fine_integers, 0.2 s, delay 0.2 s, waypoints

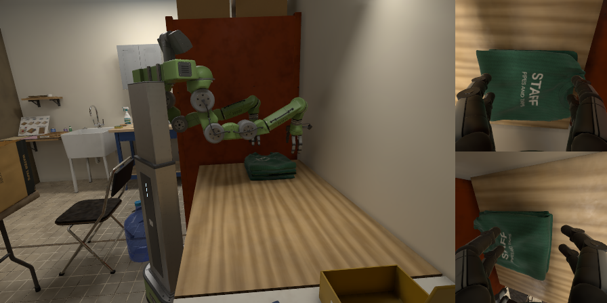R 574 -388 202, 20 26 -94, -58 -74 -33, 99, tips 18 -58 147, 18 58 147, -18 57 147, -18 -58 147. L 515 -132 201, -4 -5 -100, 61 79 -7, 126, tips 18 74 146, 18 -74 147, -18 -73 147, -18 74 147. Base. Camera -583 -1180 533, 62 75 -25, 76 -65 -5
57371,-38797,20218,-26649,9200,-1575,9947,1828,-5796,14686,1842,5751,14690,-1842,5745,14680,-1842,-5751,14670,51472,-13228,20129,-10122,-29509,997,12610,1848,7432,14649,1842,-7367,14654,-1842,-7346,14714,-1842,7385,14662,0,0,0

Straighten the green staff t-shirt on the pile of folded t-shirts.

57447,-38878,20131,-26649,9200,-1576,9996,1828,-5816,14682,1842,5789,14684,-1842,5783,14674,-1842,-5789,14665,49554,-15678,20085,-10134,-29555,723,12588,1877,7336,14648,1842,-7391,14646,-1842,-7298,14739,-1842,7280,14671,-7,9,0
